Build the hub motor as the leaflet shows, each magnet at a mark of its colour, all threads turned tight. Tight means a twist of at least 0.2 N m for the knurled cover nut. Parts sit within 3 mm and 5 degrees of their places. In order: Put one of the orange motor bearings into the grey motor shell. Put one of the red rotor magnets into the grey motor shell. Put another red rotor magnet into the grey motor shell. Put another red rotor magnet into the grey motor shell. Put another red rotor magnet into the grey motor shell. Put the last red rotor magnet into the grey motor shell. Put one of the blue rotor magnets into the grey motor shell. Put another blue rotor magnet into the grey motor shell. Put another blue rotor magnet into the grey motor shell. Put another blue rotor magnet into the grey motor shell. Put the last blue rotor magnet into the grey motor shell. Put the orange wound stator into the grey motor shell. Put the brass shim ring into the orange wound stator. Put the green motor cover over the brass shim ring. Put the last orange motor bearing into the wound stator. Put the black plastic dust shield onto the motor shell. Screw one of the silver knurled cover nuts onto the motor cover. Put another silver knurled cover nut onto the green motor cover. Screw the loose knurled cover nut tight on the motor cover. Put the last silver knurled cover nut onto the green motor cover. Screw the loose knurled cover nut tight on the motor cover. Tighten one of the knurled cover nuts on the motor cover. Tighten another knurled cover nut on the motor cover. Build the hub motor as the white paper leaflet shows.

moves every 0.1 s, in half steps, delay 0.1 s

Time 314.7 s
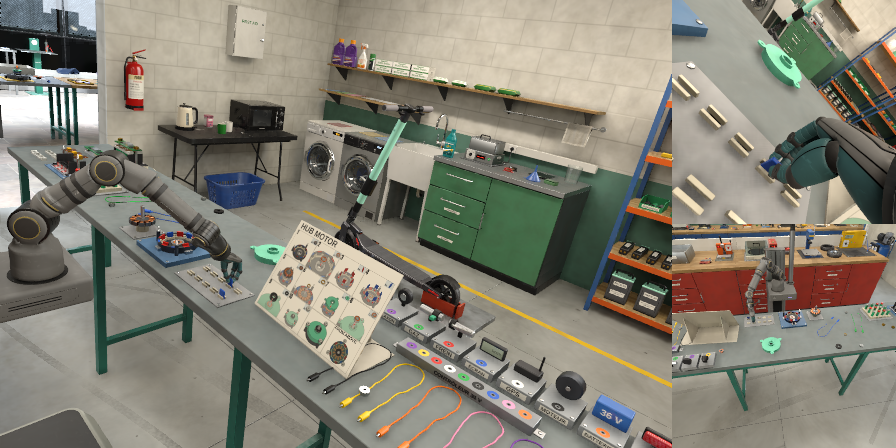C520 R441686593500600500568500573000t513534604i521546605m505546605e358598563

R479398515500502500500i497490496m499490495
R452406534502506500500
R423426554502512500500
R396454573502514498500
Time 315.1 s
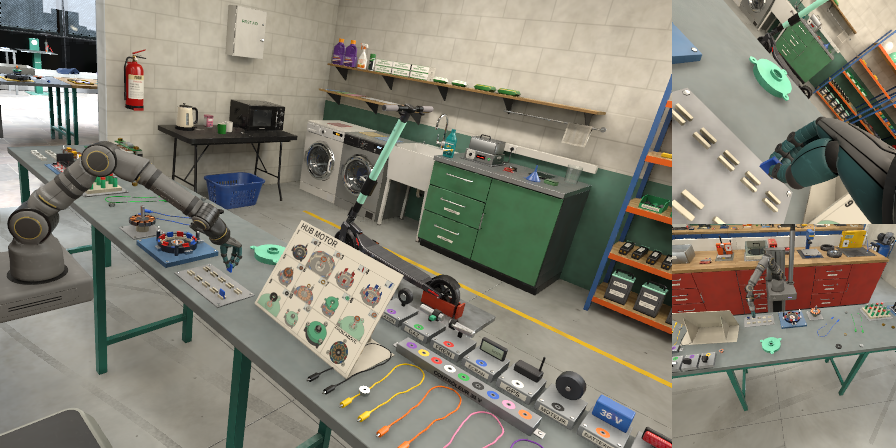C520 R437671596500600500569499572000t513534604i520546605m505546605e349590565

R380476584502516498500
R369490589502516496500
R365496591504518498500
R365498591504518496500
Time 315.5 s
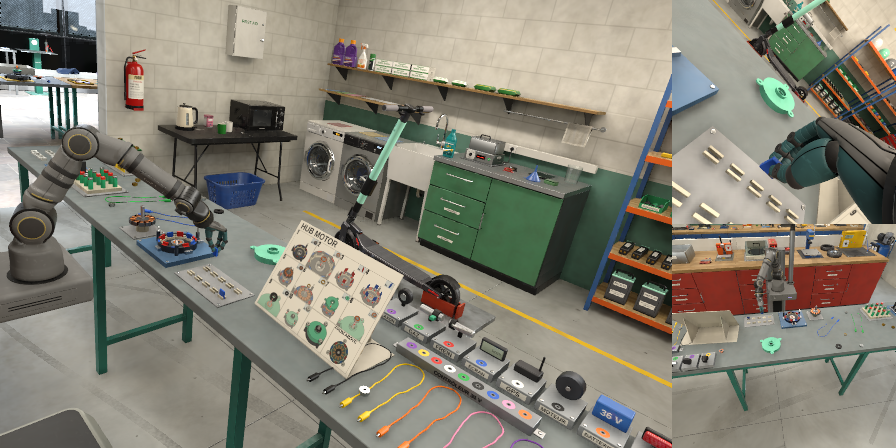C520 R419667608502600501575497566000t513534604i520546605m505546605e334582566

R369500589504518498500
R378500584502516498500
R386500580502514498500
R390500578502514498500e442492507
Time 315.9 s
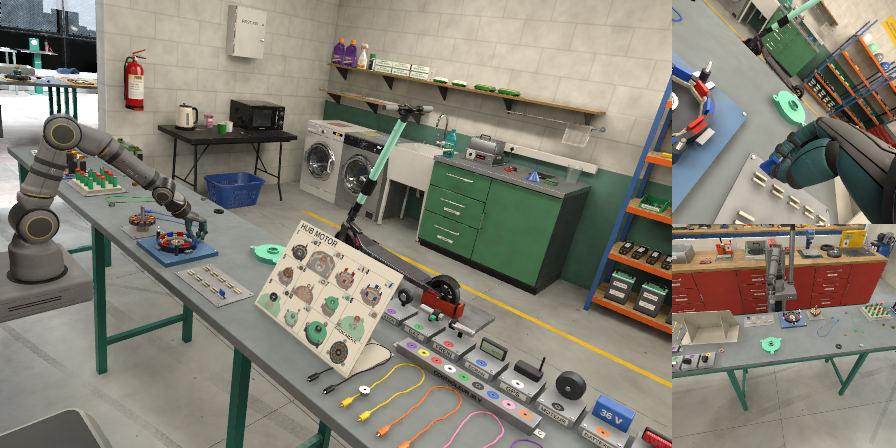C520 R400667621504600502581496559000t513534604i520546605m505546605e322579567

R390498578504514496500
R388498580504514496500
R381498586504516496500
R384504584504516496500
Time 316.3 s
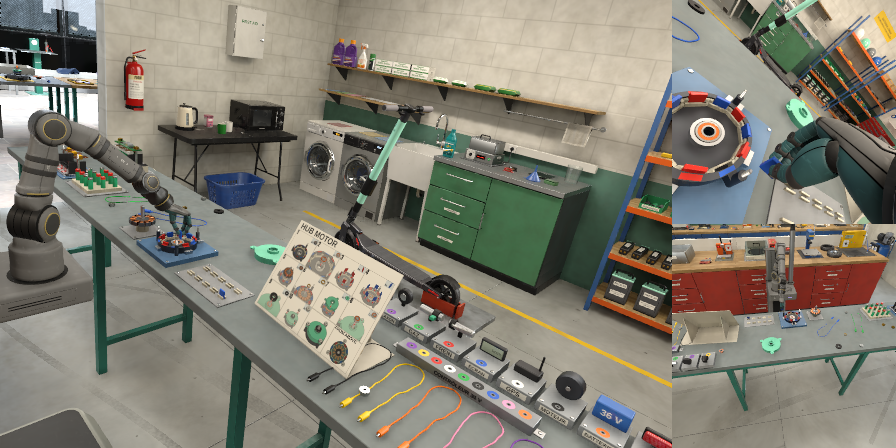C520 R383667632505600503585494553000t513534604i520546605m505546605e314578568

R398524573502514496500
R423542556502510496500
R452558534
R475558519t502519492i497489495
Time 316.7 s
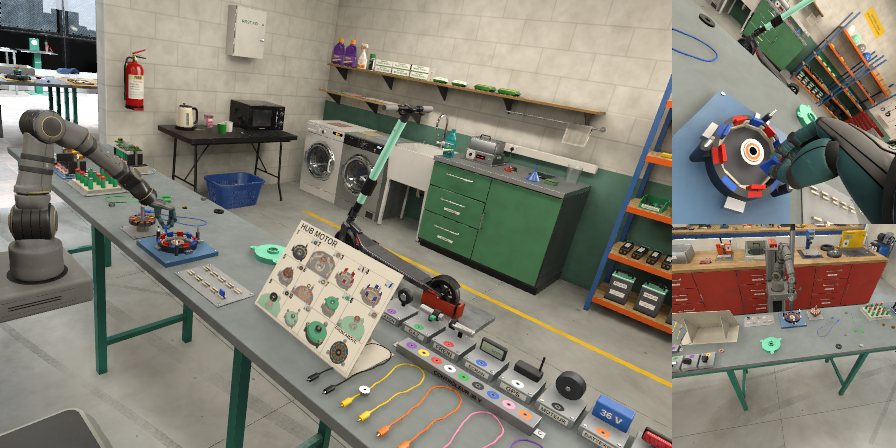C520 R369671643507600504588492547000t513534604i520546605m505546605e307580575

R490542505
hold
hold
hold
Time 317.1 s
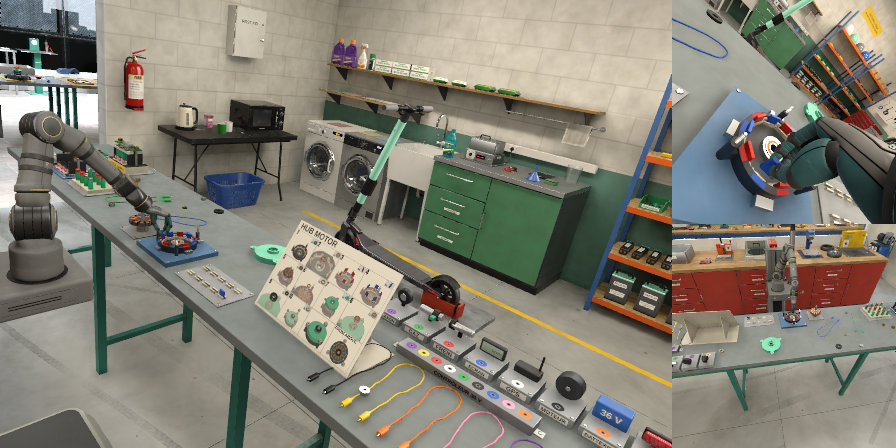C520 R366677644508600504588491546000t512533604i520546605m505546605e304582580

hold
R502500500
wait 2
R502504500500502504500
R502506498
R502508498500500506500
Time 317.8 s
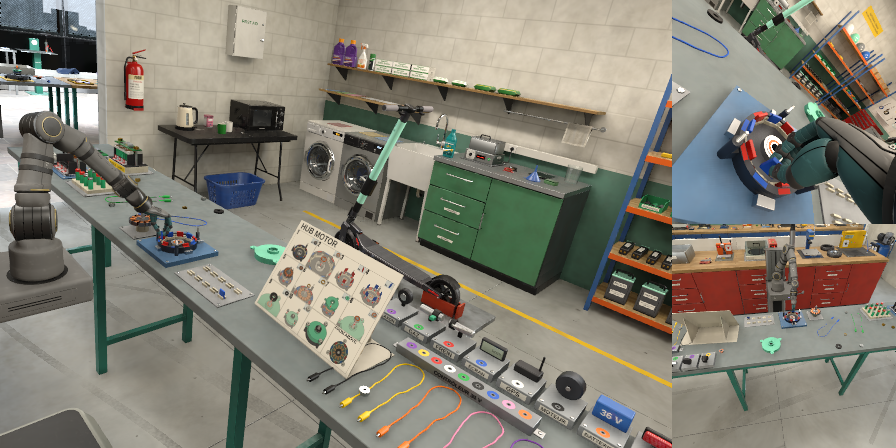C520 R366678644507600504588492546000t512533604i520546605m505546605e305582581

R502510498
R502510500500500502500
R500510500
R498510500
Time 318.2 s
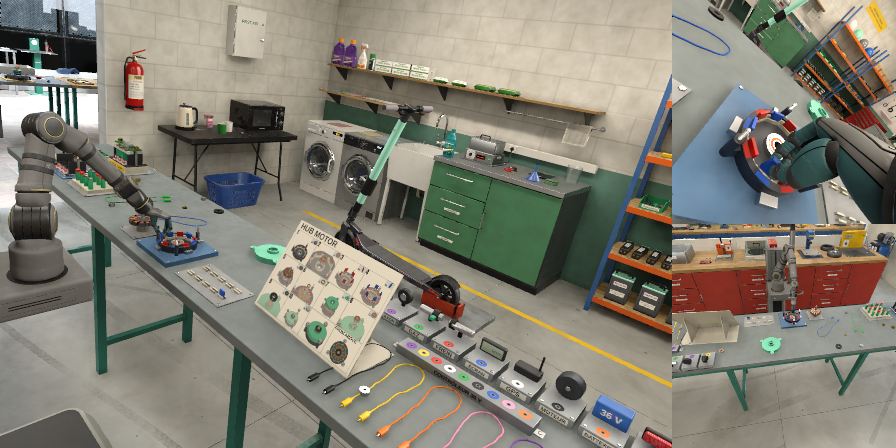C520 R366679644505600504589494546000t512533604i520546605m505546605e305583581

R498510498
R498512498
R500510498
R502510500
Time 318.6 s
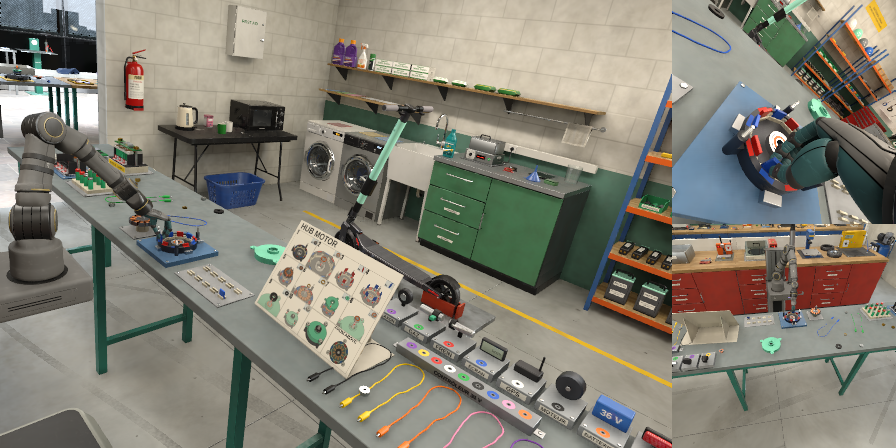C520 R366681644505600504589494546000t512533604i520546605m505546605e304584583

R502508500
hold
hold
hold
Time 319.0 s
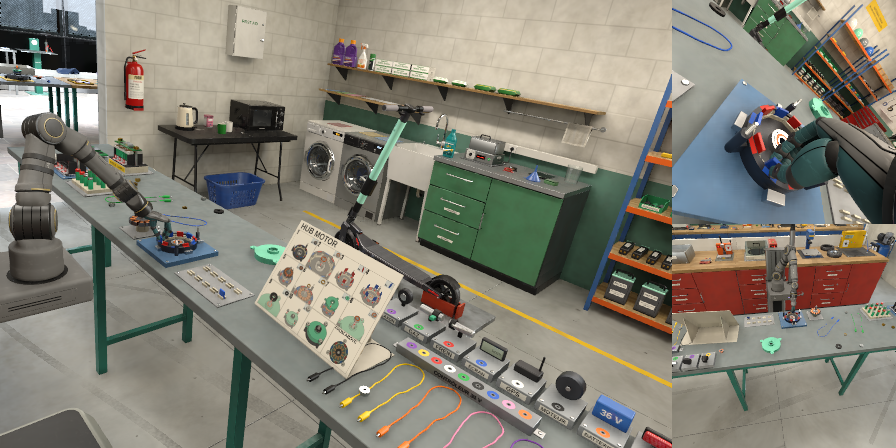C520 R366682644505600504589494546000t512533604i520546605m505546605e303584584

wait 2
Rt502512495i499493497m500494497
Rt500502500i500499500m500499500
Rt500499500i500501500m500501500
Rt500499500i499502500m500502500
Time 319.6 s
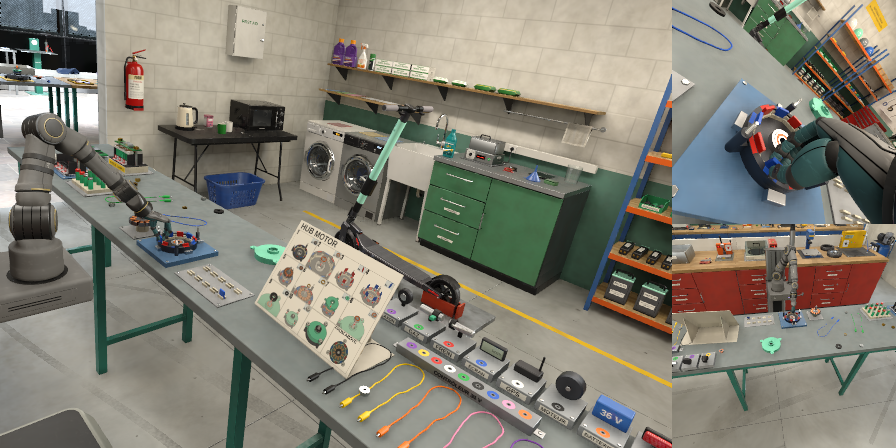C520 R366682644505600504589493546002t512532605i520546606m505547606e303584584

Rt500498500i499502500m500502500
Rt500498500i500502500m500502500
Rt500495500i500504500m500504500
Rt501494500
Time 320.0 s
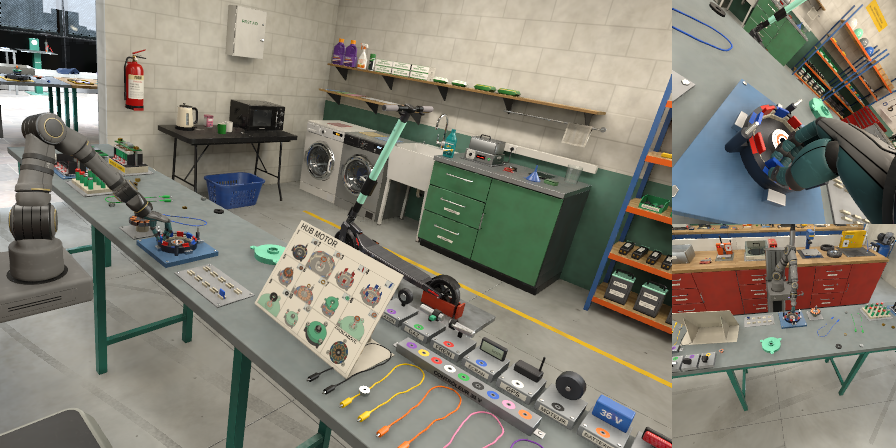C520 R366682644505600504589494546006t512530605i520549605m505549606e303584584

Rt501496500
Rt501499500
R502490498
R502466498
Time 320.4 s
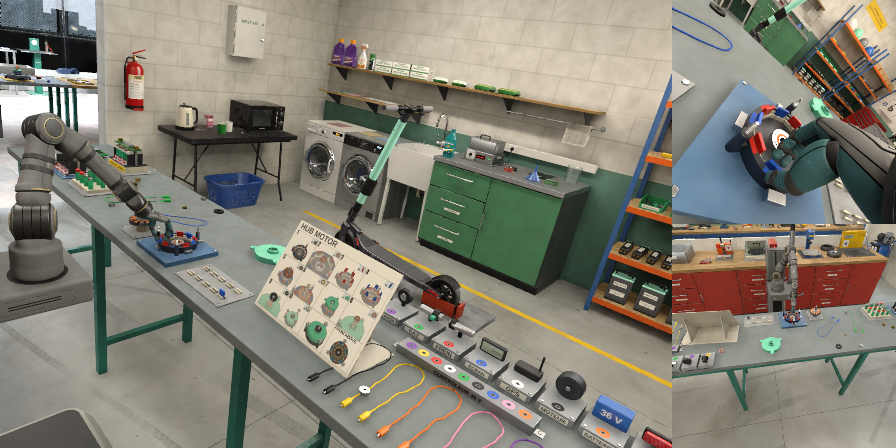C520 R366682644505600504589494546013t513526605i520552605m505552606e303584584

R508442492500498500500
R525424475498496500500
R551426453496494500500
R578446426492490500500
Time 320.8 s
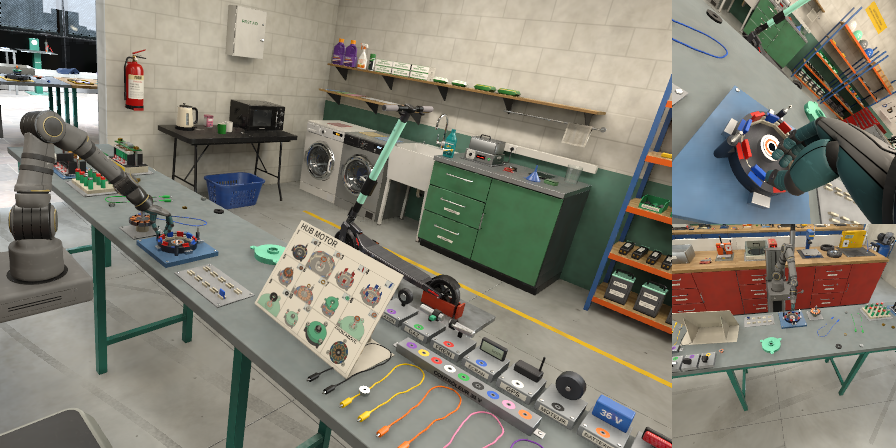C520 R368673641505600503588494547013t513526605i520552605m505552606e309580574

R599470407490488497500
R612488394490486497500
R616496390490484497500
R614498392490486497500
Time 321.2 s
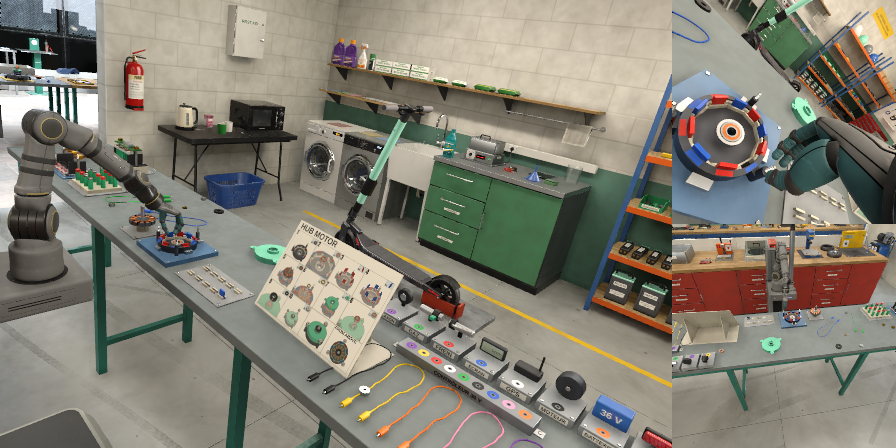C520 R383669627506600499585496553013t513526605i520552605m505552606e315578566

R612498396490486495500
R607498399490486495500
R607500399490486495500
R610500396490486495500
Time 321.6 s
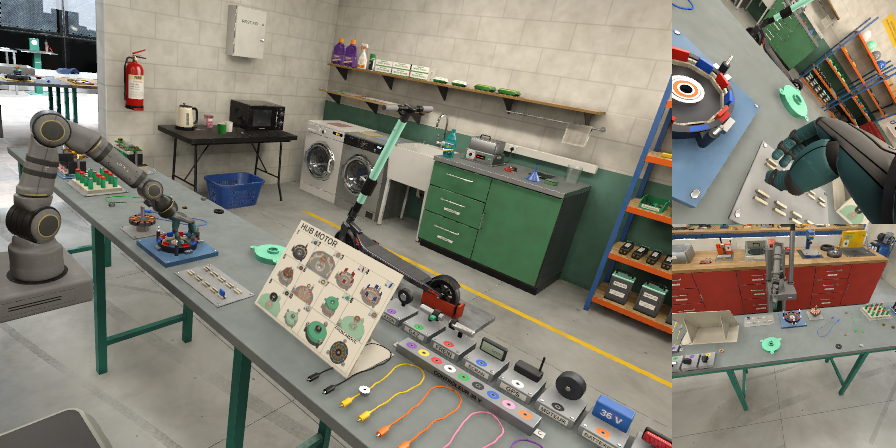C520 R399669612508600494581497559013t513526605i520552605m505552606e321578564

R614500392490484495500
R618500388492484496500
R620500384492484494500
R620500384492484494500
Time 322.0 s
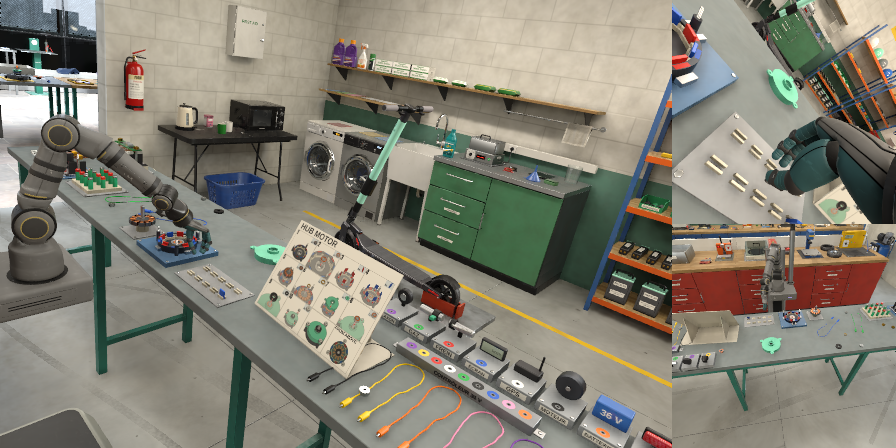C520 R416669596510599490576499565013t513526605i520552605m505552606e331580562

R618502384490484493500
R608518393490486493500
R595544407492488496500
R570572431494490496500
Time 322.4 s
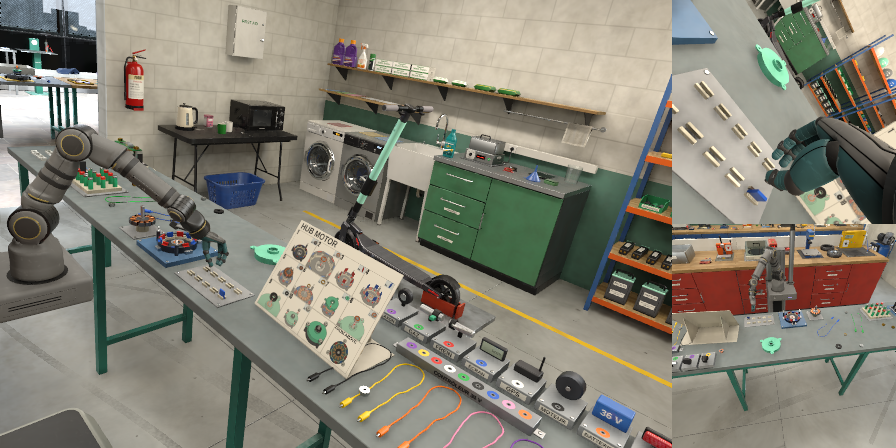C520 R433671579514598487570500571013t513526605i520552605m505552606e343585559

R544592458
R521590479
R508578492
R502554498
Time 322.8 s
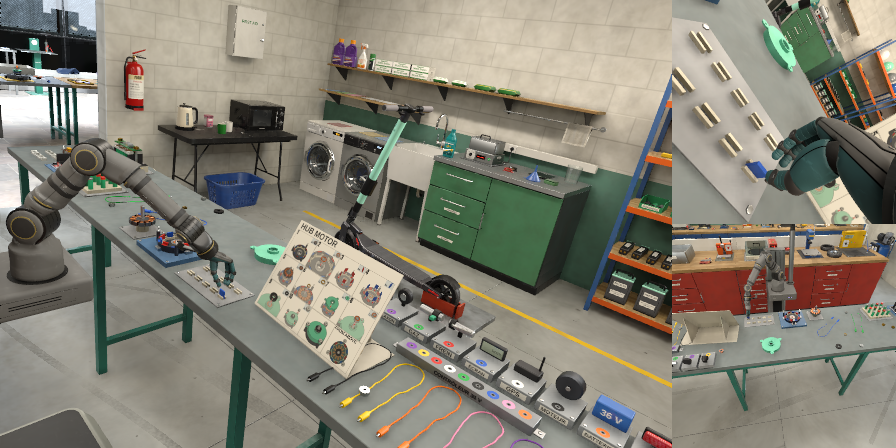C520 R439684574515598486568500573013t513526605i520552605m505552606e353592555

hold
hold
R500504500
hold
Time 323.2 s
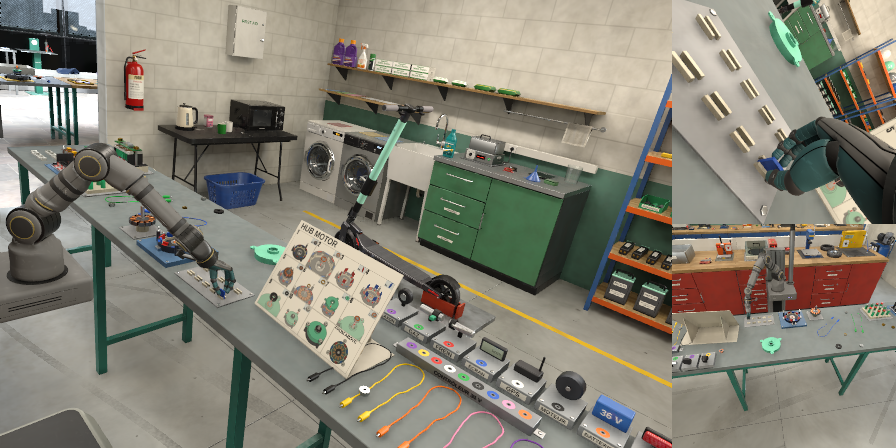C520 R439688574515598486568500573013t513526605i520552605m505552606e355593554

hold
Rt500502500i500498500m500498500
Rt500506500i500495500m500494500
Ri500494500
Rt500505500i500494500m500494500
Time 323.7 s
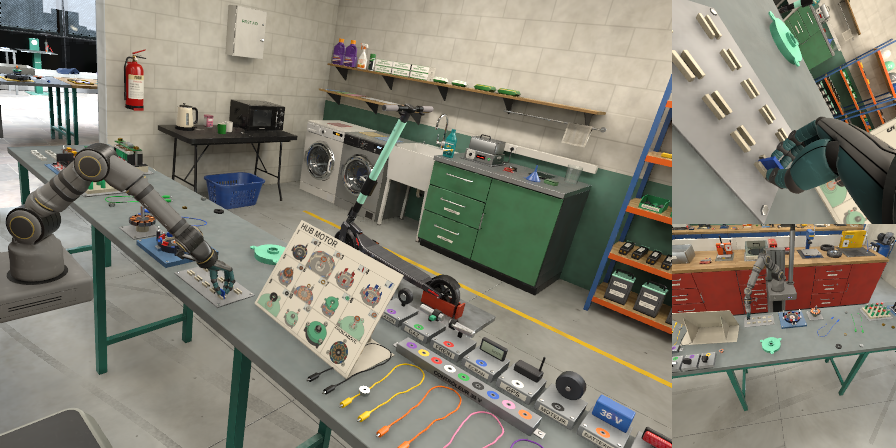C520 R439688574515598486568500573005t513531605i520548606m505548606e355593554

Rt500505500i500494500m500494500
R500498500t500506498i500497498m500497498
R500496500t501514494i499494497m499495496
R500476500t502521490i498492495m499492494
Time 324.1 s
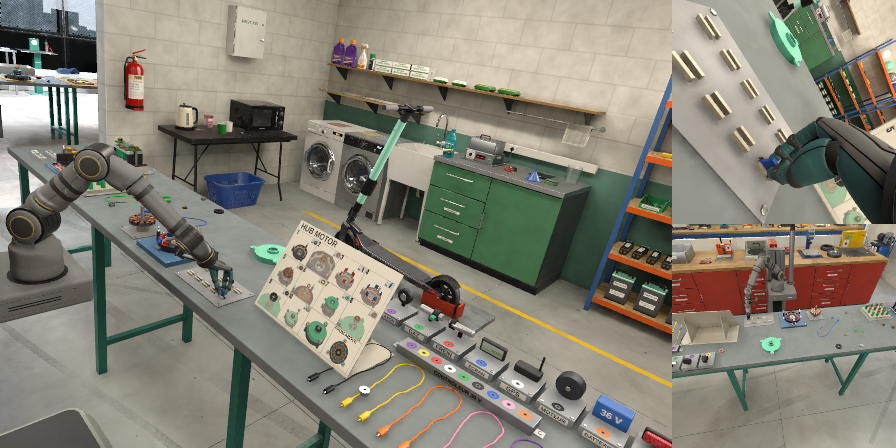C520 R439688574515598486568500573001t513532605i520546605m505546605e355593554

R500448500
R496418506500498500500i497490496m499490495
R489396511500496500500t502518492
R468398534502486500500
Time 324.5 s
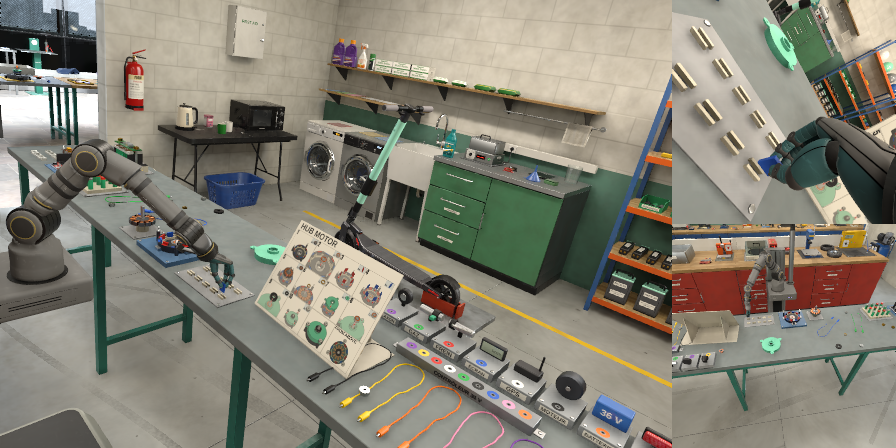C520 R439679575516598486568500574000t513534604i519546605m504546605e350590556

R441416563502474498500i498489495
R415444590502462498500
R398470609504452498500
R390486620504448498500
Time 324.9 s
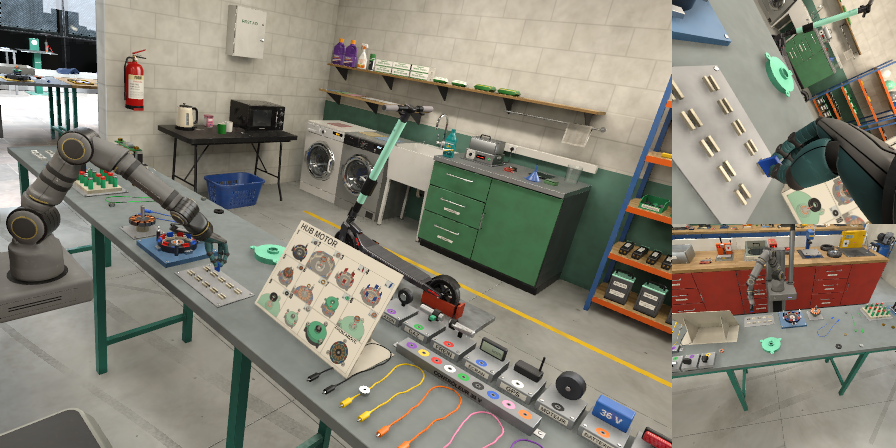C520 R428668585519598490555498583000t513533604i519546605m504545605e340584557

R385496624504446498500
R383498626504446498500
R383500624504446500500
R383500624504446500500
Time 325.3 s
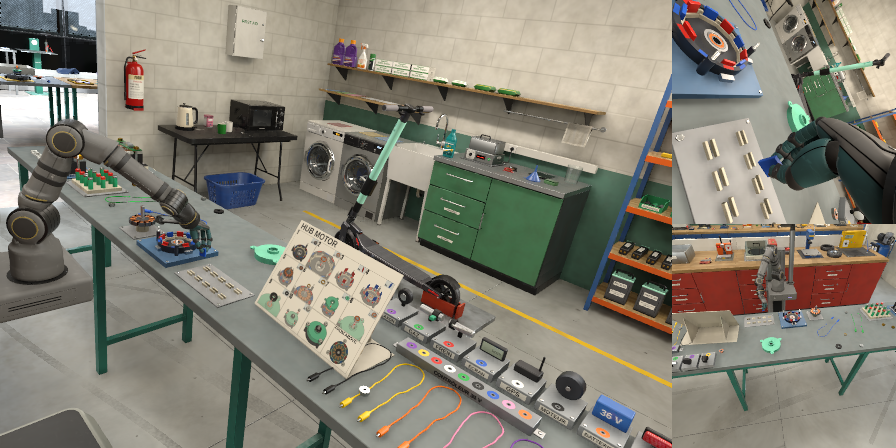C520 R411667604522598497530496595000t513533604i519546605m504545605e333581558

R383500624506444500500
R385500624506444500500
R385502624506444500500
R398514613506452500500
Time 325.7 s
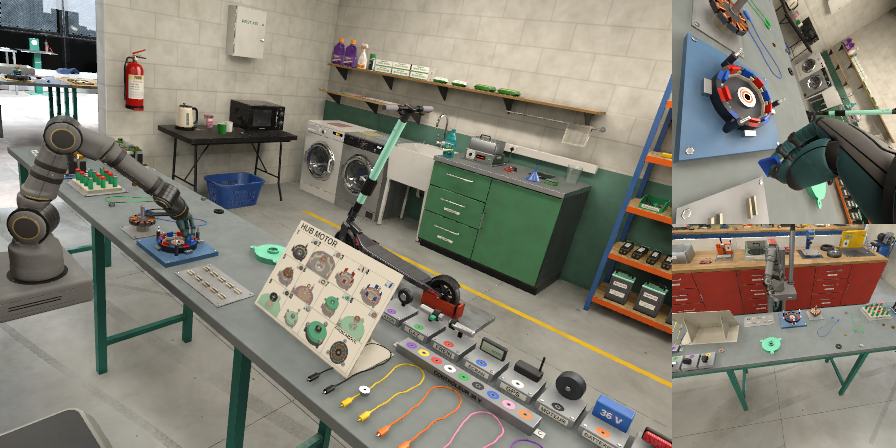C520 R394667623521597506502494600000t513533604i519546605m504545605e330580560

R413532594504460500500
R439550565504472502500
R464562538502482502500
R483554519
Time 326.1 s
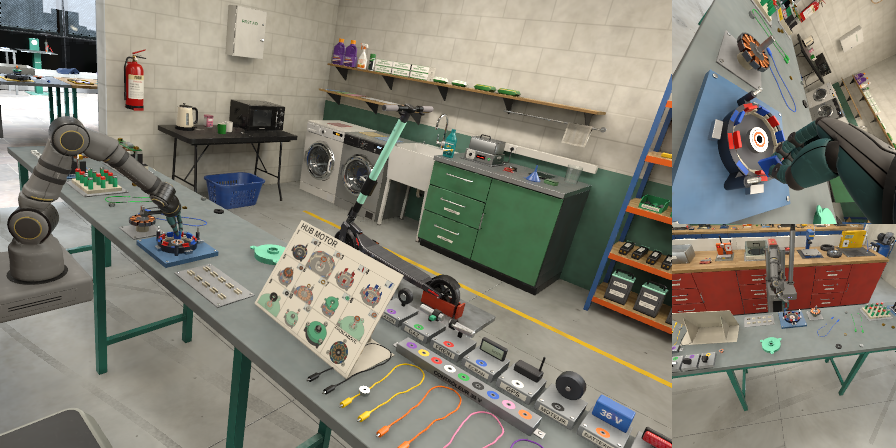C520 R382673636520597511484492598000t513533604i519546605m504545605e334582563

R494536506
hold
R500506500
hold
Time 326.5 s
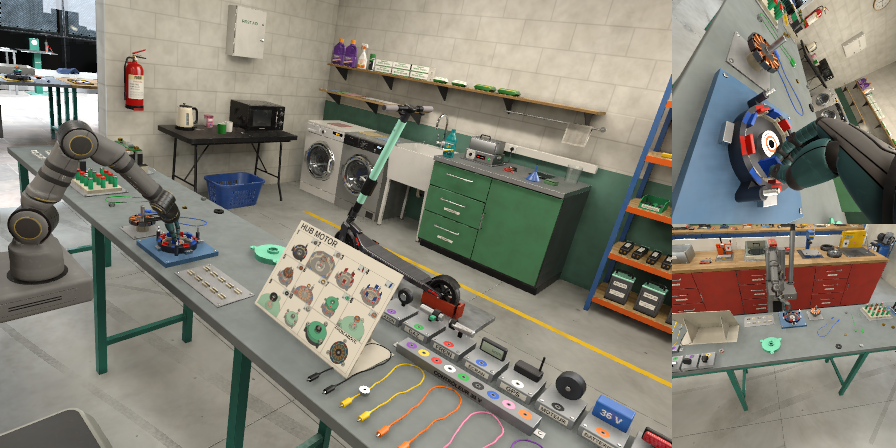C520 R381678636519597512482491598000t513533604i519546605m504545605e337583564

hold
hold
Rt501518492
hold
hold
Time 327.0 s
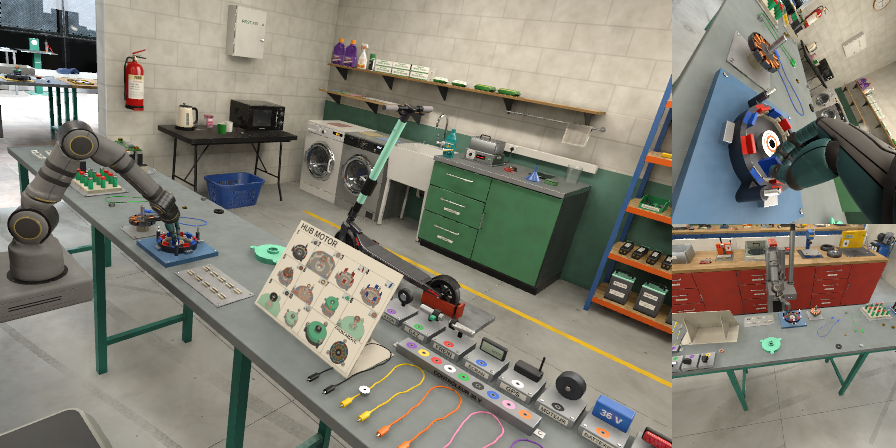C520 R381678636519597512482491598000t512533604i519546605m504545605e337583564

R502500498
hold
hold
R502498500
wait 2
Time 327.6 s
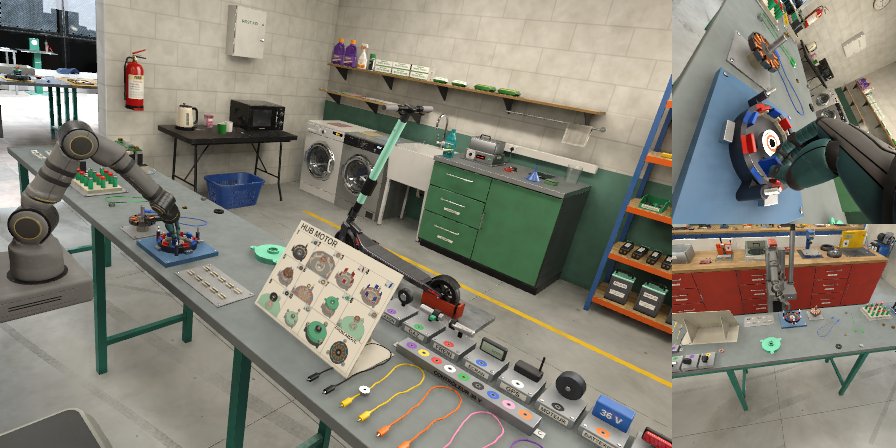C520 R382678636519597512482491598000t512533604i519546605m504545605e337583564

R502500500500498500500
R500502498500494500500
R500504498500490500500
R500508498
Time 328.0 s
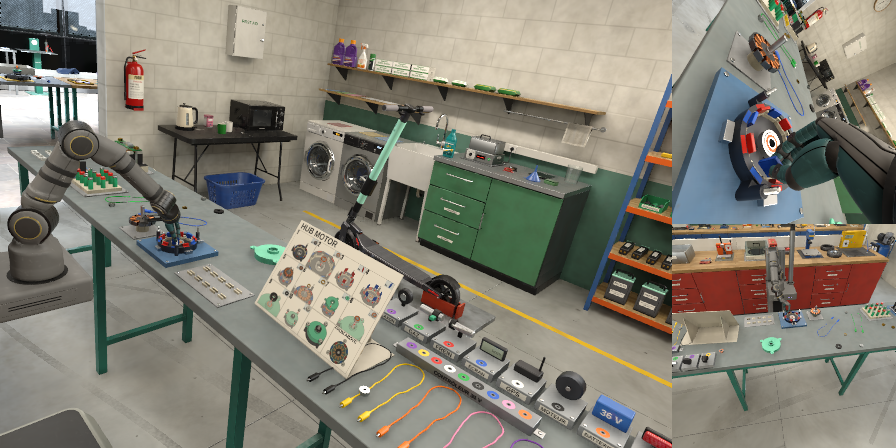C520 R382678636519597512480492598000t512533604i519546605m504545605e338583564

R502508500
R502510500
R502508500
R500510498
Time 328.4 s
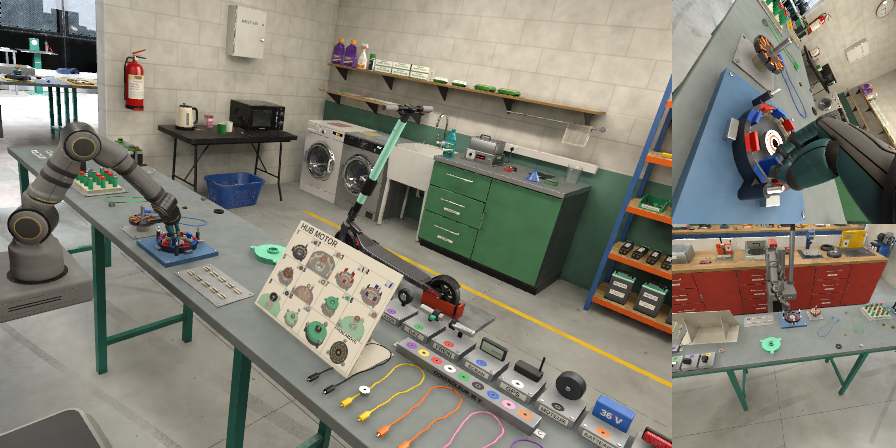C520 R382679636518597513478492597000t512533604i519546605m504545605e339584564

R500510496e502502506
R500510496
R502510496
R502510498
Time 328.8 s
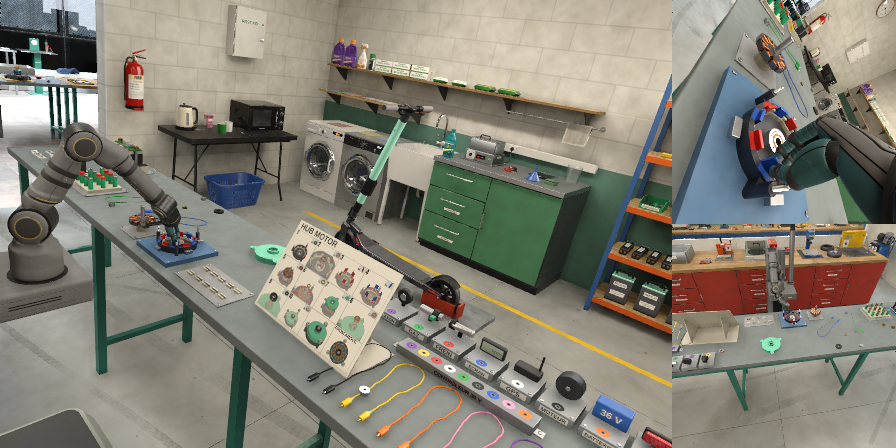C520 R382681636518597513478491597000t512533604i519546605m504545605e340584565

R502508500
hold
hold
hold
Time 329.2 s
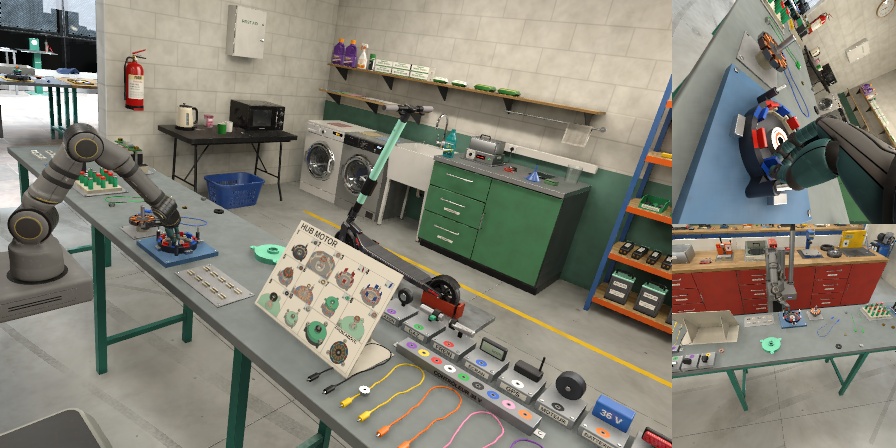C520 R382682636518597513478492597000t512533604i519546605m504545605e340585565

Rt501516494m500492496
Rt500507497i499495498m500496498
Rt500500499i500501500m500501500
Rt500499500
Rt500498500i500502500m500502500
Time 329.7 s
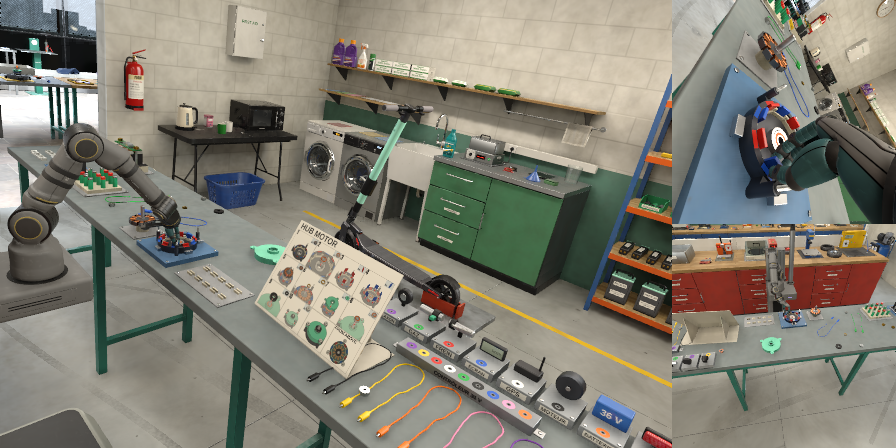C520 R382682636518597513478492597002t512532604i519547605m504547605e340585565

Ri500502500m500502500
Rt500496500i500503499m500503499
Rt500495501i500503500
Rt499494501i500502500m500502500
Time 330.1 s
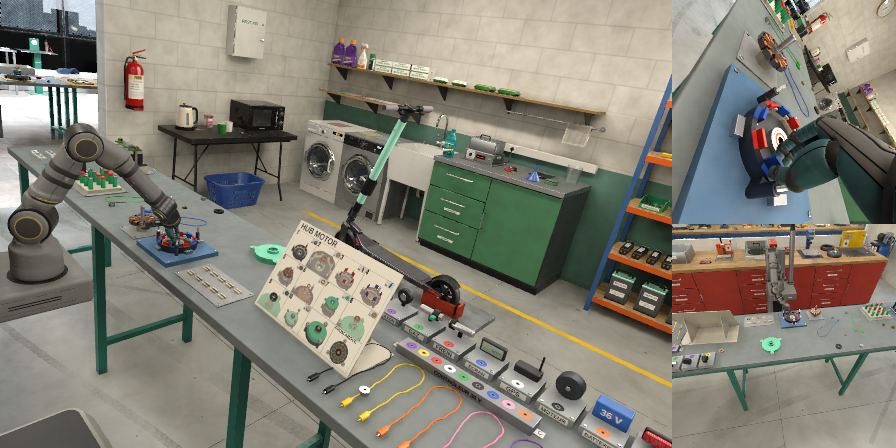C520 R382682636518597513478492597005t513532603i519550605m504550605e340585565

Rt499493501
R502502498t499493501
Rt499493501e509502490
Rt499493501e519506475
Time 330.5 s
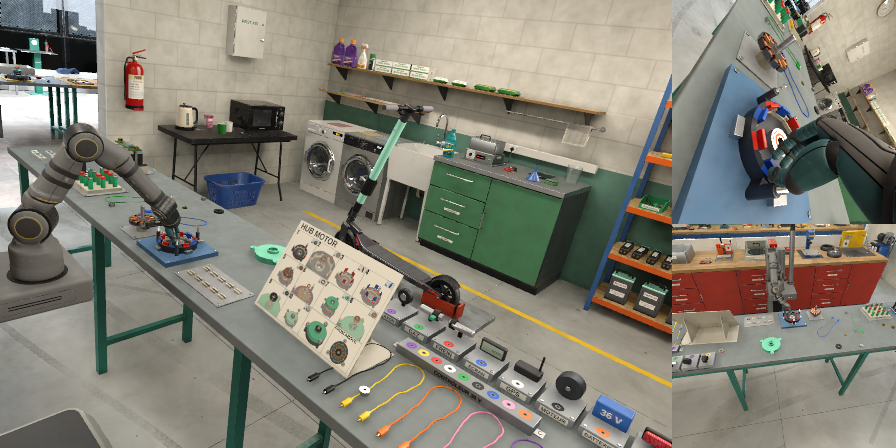C520 R381682636519597513478492597009t513530603i519552605m504551605e340585565

Re530510459
Rt498495501e537514450
Re539518446
Re539520446
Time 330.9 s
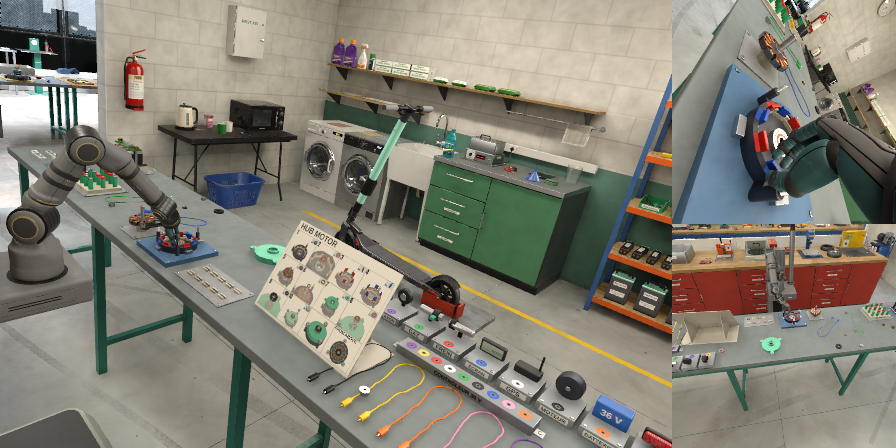C520 R381682636518598512478492597013t513526604i519552605m504551605e345586559

Rt498498501e537524448
Rt498499500e535524452
Re532526454
Rt498499500e532526458
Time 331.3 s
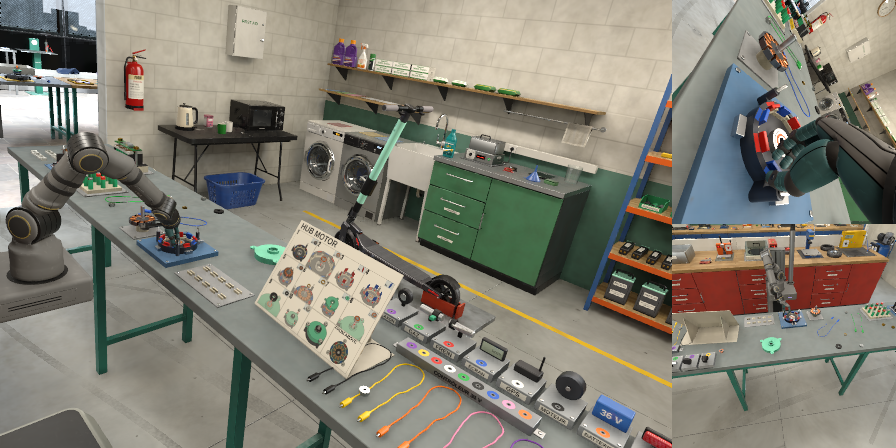C520 R381682636518598512478492597013t513526604i519552605m504551605e350590552

Rt498499500e530526459
Rt498500500e528526463
Re526528465
Rt498500500e524530467
